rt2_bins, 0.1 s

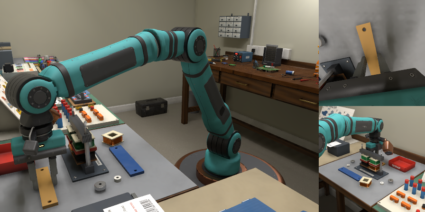R 941 19 14, 0 1 -100, 96 -28 0, 31. Base. Camera 1139 605 390, -68 -67 -31, -70 71 1

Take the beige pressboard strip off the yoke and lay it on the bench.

0 128 128 128 128 128 128 152 128 128 128
